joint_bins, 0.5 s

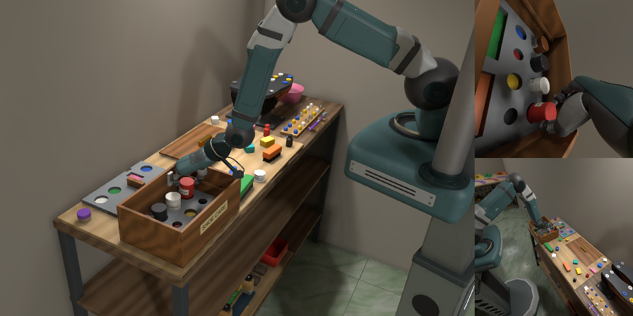R joints -30 58 110 -36 -40, 559 272 82, 44 -19 -88, 49 87 5, 24, tips 15 19 124, 15 70 125, 7 45 63. Torso joints 770. Base. Camera -247 961 774, 58 -65 -50, -73 -69 4

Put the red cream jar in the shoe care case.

128 132 129 117 121 23 128 128 128 128 128 128 128 128 128 128 128 128 128
